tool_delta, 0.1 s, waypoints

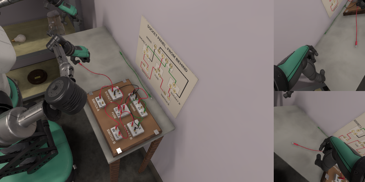R -214 774 708, -2 100 2, 76 0 65, 5, tips 18 32 106, 18 62 108, 6 43 74, -10 40 66, -21 39 60. L -311 761 992, -1 100 0, -100 -1 -6, 37, tips 15 -11 112, 15 -83 113, 6 -44 74, -10 -40 66, -22 -39 60. Base. Camera 900, 8 82 57, 99 -10 0

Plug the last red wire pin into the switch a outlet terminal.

R555517566500502493500t500500500i500500500m500500500r500500499l500500499 L492504500500499500501t500500500i500500500m501499500r500500500l500501500 B500500501
